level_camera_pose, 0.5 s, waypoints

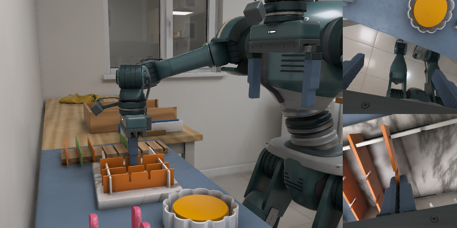R -96 262 762, 0 100 0, -29 0 96, 3. L 186 71 546, 0 100 0, -47 0 88, 110. Base. Camera 324, 0 19 98, 100 0 0
R476565441500600500471500596003 L547518387500600500453500588110 B500500500

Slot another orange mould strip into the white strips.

R476568441500600500471500596000
